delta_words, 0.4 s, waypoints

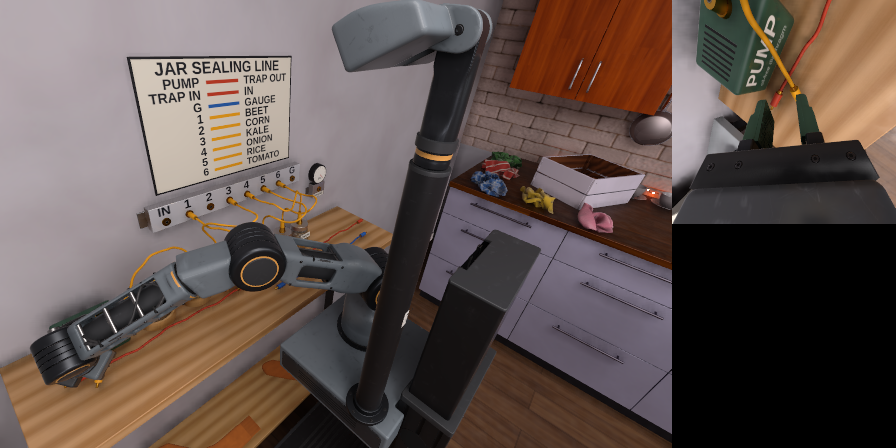R -452 665 442, -30 82 49, 93 35 -1, 30. Base. Camera 757, 5 53 85, 99 -10 0

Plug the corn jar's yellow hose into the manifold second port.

R left 7 down 62 away 20 tipaway 4 ccw 8 tipright 9
